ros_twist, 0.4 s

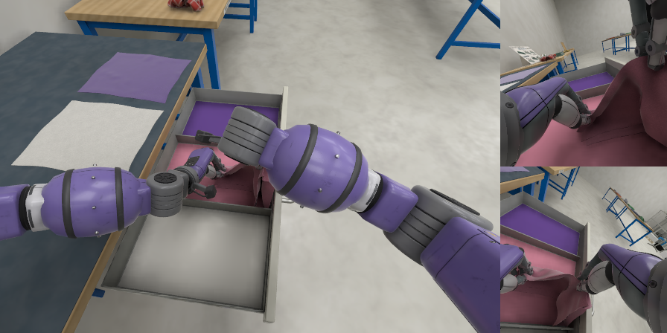R 495 17 840, 0 0 -100, 95 -31 0, 0, tips 15 39 125, 22 50 126, 4 50 125, -13 47 122. L 522 128 747, 30 -33 -89, -95 -12 -28, 0, tips 15 -39 125, 22 -51 126, 5 -50 125, -13 -47 122. Base. Head 6 54. Camera 167 7 1278, 58 6 -81, 10 -99 0

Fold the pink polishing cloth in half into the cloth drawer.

right_twist: {linear: {x: 0.002, y: 0.009, z: 0.016}, angular: {x: 0.00, y: -0.02, z: 0.23}}
right_gripper: {position: 0.000}
right_thumb: {thumb_x: 0.000, thumb_y: 0.000, thumb_z: 0.000}
right_index: {index_x: 0.000, index_y: 0.000, index_z: 0.000}
right_middle: {middle_x: 0.000, middle_y: 0.000, middle_z: 0.000}
right_ring: {ring_x: 0.000, ring_y: 0.000, ring_z: 0.000}
left_twist: {linear: {x: 0.002, y: 0.048, z: 0.072}, angular: {x: 0.18, y: 0.18, z: -0.18}}
left_gripper: {position: 0.000}
left_thumb: {thumb_x: 0.000, thumb_y: 0.000, thumb_z: 0.000}
left_index: {index_x: 0.000, index_y: 0.000, index_z: 0.000}
left_middle: {middle_x: 0.000, middle_y: 0.000, middle_z: 0.000}
left_ring: {ring_x: 0.000, ring_y: 0.000, ring_z: 0.000}
cmd_vel: {linear: {x: 0.000, y: 0.000}, angular: {z: 0.000}}
head: {pan: 0.00, tilt: 0.00}
